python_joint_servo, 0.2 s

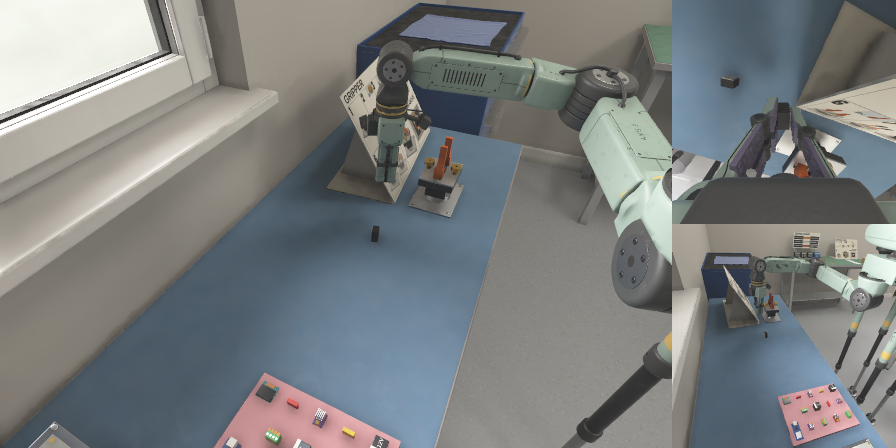R joints 72 98 -85 94 98 -94 -8, 717 -226 121, 1 -1 -100, 50 -87 1, 14. Torso joints 618. Base. Camera 405 480 627, 41 -63 -66, -85 -53 -2
arm.servo_j([1.260, 1.712, -1.475, 1.634, 1.708, -1.645, -0.138])
arm.gripper.move(0.014)
torso.move(0.618)
base.move(0.000, 0.000, 0.000)

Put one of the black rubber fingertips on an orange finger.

arm.servo_j([1.394, 1.767, -1.410, 1.684, 1.782, -1.700, -0.017])
arm.gripper.move(0.000)
